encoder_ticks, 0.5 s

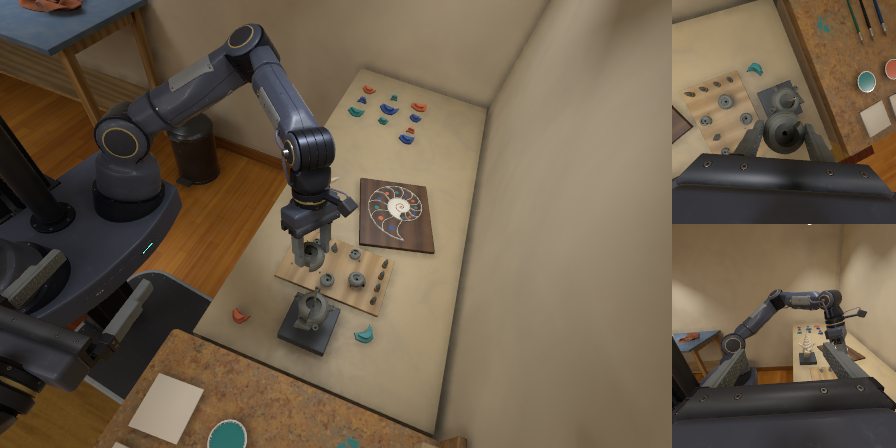R joints 45 22 45 94 49 90 74, 402 -121 441, -19 98 -7, 98 19 -2, 110. L joints 33 46 67 83 124 -70 17, 570 159 253, 25 -25 -94, -37 -92 15, 56. Torso joints 583. Base. Camera 712 -205 875, -17 58 -79, 88 45 14
2559,2296,2560,3122,2603,3070,2888,110,2421,2574,2813,2997,3455,1249,2242,56,583,0,0,2048

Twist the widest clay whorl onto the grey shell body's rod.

2559,2295,2560,3123,2603,3070,2887,110,2306,2646,2762,2885,3418,1233,2256,52,583,0,0,2048
